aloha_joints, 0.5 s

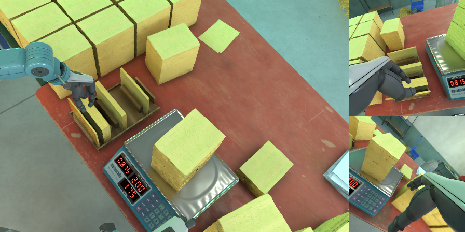R joints 116 24 -87 127 -106 96 -78, 405 -43 295, 0 0 -100, 100 0 0, 96, tips 15 -12 123, 21 106 124, 4 106 125. L joints 86 92 -75 114 90 -68 55, 422 404 214, -16 -44 -88, -87 -36 33, 6, tips 15 -32 124, 15 -62 126, 6 -44 75. Torso joints 299. Base. Camera 299 -66 1075, 34 31 -89, 82 -56 12
[1.504, 1.602, -1.316, 1.989, 1.570, -1.186, 0.954, 0.06, 0.015, -0.032, 0.124, 0.015, -0.062, 0.126, 0.006, -0.044, 0.075, 2.030, 0.416, -1.527, 2.220, -1.854, 1.675, -1.358, 1.00, 0.015, -0.012, 0.123, 0.021, 0.106, 0.124, 0.004, 0.106, 0.125, 0.299, 0.000, 0.000, 0.000]

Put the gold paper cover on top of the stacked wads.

[1.465, 1.758, -1.503, 2.213, 1.151, -0.870, 0.768, 0.06, 0.015, -0.032, 0.125, 0.016, -0.062, 0.126, 0.006, -0.044, 0.074, 2.033, 0.415, -1.525, 2.220, -1.852, 1.677, -1.358, 1.00, 0.015, -0.012, 0.123, 0.021, 0.106, 0.124, 0.004, 0.106, 0.125, 0.298, 0.000, 0.000, 0.000]
